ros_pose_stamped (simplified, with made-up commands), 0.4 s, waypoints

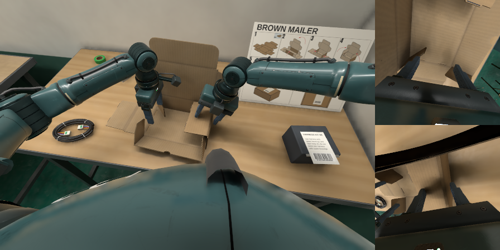R 480 5 84, 3 29 -96, -7 -95 -29, 60. L 481 191 82, -3 -1 -100, -100 7 3, 84. Base. Head 9 54. Camera 98 10 554, 58 10 -81, 16 -99 0
right_pose: {position: {x: 0.4801, y: 0.0048, z: 0.0838}, orientation: {x: -0.988, y: 0.037, z: -0.008, w: 0.148}}
right_gripper: {position: 0.0602}
left_pose: {position: {x: 0.4805, y: 0.1911, z: 0.0824}, orientation: {x: 0.680, y: -0.733, z: -0.005, w: 0.016}}
left_gripper: {position: 0.0843}
base: {forward: 0.0000, left: 0.0000, turn_left: 0.000}
head: {pan: 0.162, tilt: 0.944}

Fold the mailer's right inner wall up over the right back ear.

right_pose: {position: {x: 0.4813, y: 0.0049, z: 0.0783}, orientation: {x: -0.989, y: 0.038, z: -0.005, w: 0.142}}
right_gripper: {position: 0.0598}
left_pose: {position: {x: 0.4692, y: 0.1975, z: 0.0712}, orientation: {x: 0.681, y: -0.728, z: -0.057, w: 0.056}}
left_gripper: {position: 0.1017}
base: {forward: 0.0000, left: 0.0001, turn_left: 0.000}
